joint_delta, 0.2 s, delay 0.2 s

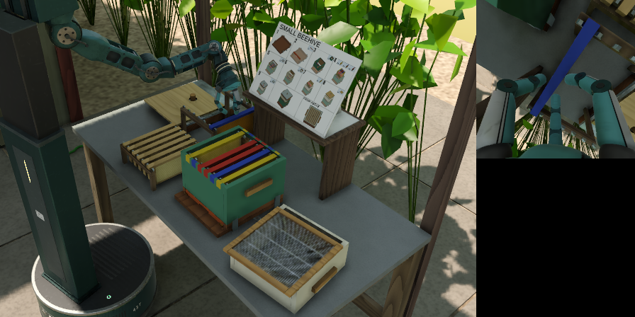R joints 26 48 54 -51 -87 -107, 535 -356 195, -6 -21 -98, 22 95 -22, 37, tips 0 -27 152, 23 13 153, -23 13 153. Torso joints 696. Base. Camera -912 -1509 1360, 63 49 -61, 62 -79 1

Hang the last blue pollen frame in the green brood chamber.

R495522445501519531499t500500500i500500500m500500500 B500500500
